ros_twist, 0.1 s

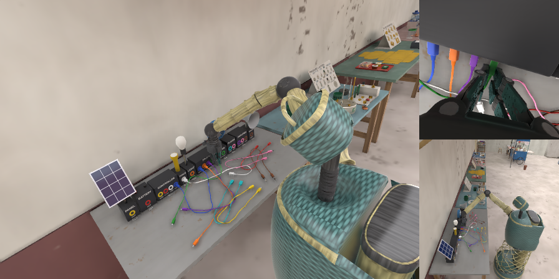R 816 -213 53, 0 0 -100, 0 -100 0, 12. Base. Camera -154 532 976, 68 -51 -52, -66 -74 -14

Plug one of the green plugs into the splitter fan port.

twist: {linear: {x: 0.016, y: 0.002, z: 0.003}, angular: {x: 0.00, y: 0.00, z: 0.00}}
gripper: {position: 0.000}
cmd_vel: {linear: {x: 0.000, y: 0.000}, angular: {z: 0.00}}
